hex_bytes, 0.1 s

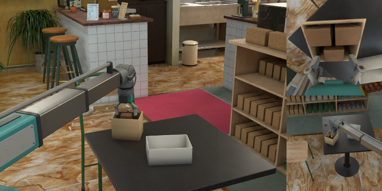R -82 602 1478, 0 100 1, 99 0 -15, 69. Camera 712, 0 33 94, 100 1 0

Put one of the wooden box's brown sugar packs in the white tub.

80A8038008047F78008F5
